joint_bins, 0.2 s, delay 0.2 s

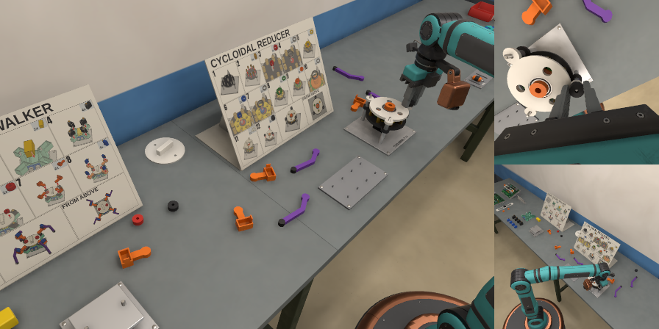R joints 13 -3 103 0 80 166, 608 -132 105, 0 -1 -100, 1 -100 1, 25. Base. Camera -38 772 741, 63 -36 -69, -43 -90 7

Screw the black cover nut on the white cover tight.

127 128 128 126 127 45 92 128 128 128
